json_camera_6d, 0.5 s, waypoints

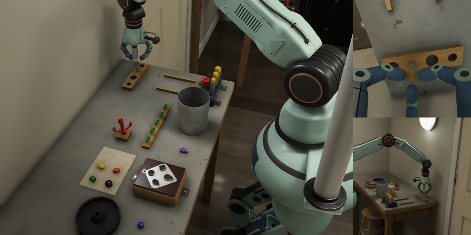R -150 -214 1262, -1 73 69, -85 36 -39, 22, tips 0 -19 133, 17 10 133, -17 9 133. Base. Camera 783, 1 -72 -69
{"arm": {"position": [-0.150, -0.214, 1.262], "rotation": [0.529, 0.585, -0.615, -0.849, 0.356, -0.391], "gripper": 0.022, "thumb": [0.000, -0.019, 0.133], "index": [0.017, 0.010, 0.133], "middle": [-0.017, 0.009, 0.133]}, "base": [0.000, 0.000, 0.000]}

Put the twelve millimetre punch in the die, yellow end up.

{"arm": {"position": [-0.150, -0.207, 1.269], "rotation": [0.528, 0.591, -0.610, -0.849, 0.353, -0.393], "gripper": 0.022, "thumb": [0.000, -0.019, 0.133], "index": [0.017, 0.010, 0.133], "middle": [-0.017, 0.009, 0.132]}, "base": [0.000, 0.000, 0.000]}
